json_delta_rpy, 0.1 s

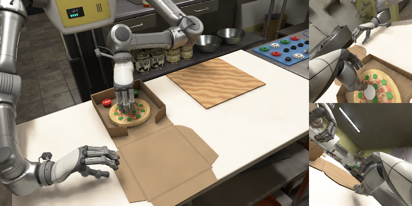R 740 -161 50, 29 77 -58, 21 54 82, 47, tips 13 19 134, 25 83 135, 6 83 135, -11 83 131. L 532 -24 86, -1 0 -100, -93 36 1, 49, tips 13 -18 134, 25 -84 135, 6 -84 135, -11 -84 131. Base. Camera 1192 -208 579, -73 34 -60, 47 88 -8

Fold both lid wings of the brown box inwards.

{"left": {"position": {"x": 16.0, "y": -11.6, "z": -0.2}}}
